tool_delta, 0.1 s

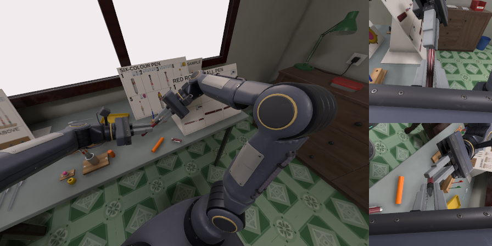R -106 353 367, -75 57 -34, -64 -75 16, 11. L -148 376 346, 88 26 39, 41 0 -91, 12. Base. Camera 527, 0 71 70, 100 0 0

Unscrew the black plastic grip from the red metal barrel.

R502500500499501438489 L499498500502500499488 B500500500
